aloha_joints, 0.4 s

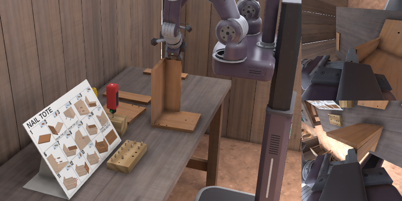R joints -11 5 64 79 56 51 -48, 368 19 1051, -15 63 -76, 20 -73 -65, 0. L joints -5 24 18 133 92 41 94, 318 18 1051, 3 -67 -74, 2 75 -67, 0. Torso joints 823. Base. Camera -204 1730 1663, 33 -85 -42, -93 -36 0
[-0.089, 0.423, 0.317, 2.325, 1.613, 0.724, 1.637, 0.00, -0.192, 0.079, 1.117, 1.375, 0.983, 0.897, -0.834, 0.00, 0.823, 0.000, 0.000, 0.000]

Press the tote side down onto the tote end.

[-0.104, 0.457, 0.312, 2.295, 1.604, 0.699, 1.659, 0.00, -0.200, 0.129, 1.110, 1.342, 0.967, 0.879, -0.817, 0.00, 0.820, 0.000, 0.000, 0.000]
